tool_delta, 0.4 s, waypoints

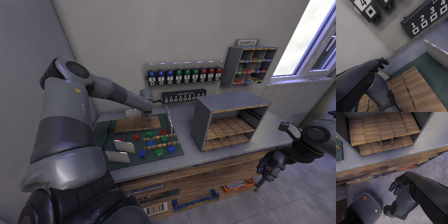R 357 412 219, -55 72 -43, 35 66 66, 40, tips 17 19 124, 26 75 125, 6 75 125, -15 75 121. L -150 459 675, -4 100 -1, 36 1 -93, 96, tips 17 36 107, 32 -130 106, 6 -131 108, -20 -131 104. Base. Head 45 33. Camera 548, 0 54 84, 100 0 0

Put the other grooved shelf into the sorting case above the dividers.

R529480516490448474499t500500500i500500500m500500500r500500500 L500500500500501500500t500501499i500500500m500500500r500500500 B500500500 E499500
